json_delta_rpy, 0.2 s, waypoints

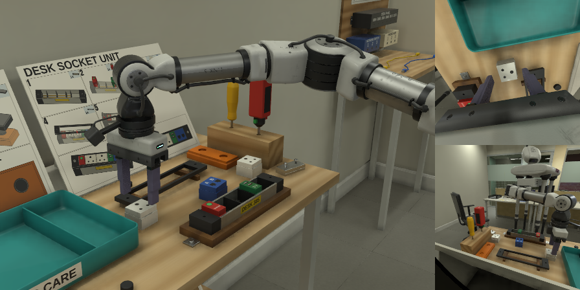R 686 438 866, 1 0 -100, 92 40 1, 62. Base. Camera -115 748 1281, 80 -48 -35, -51 -86 1

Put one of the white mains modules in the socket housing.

{"arm": {"position": {"x": -0.1, "y": -0.6, "z": -3.7}}, "base": {"forward": 0.1, "left": -0.1, "turn_left": 0.0}}
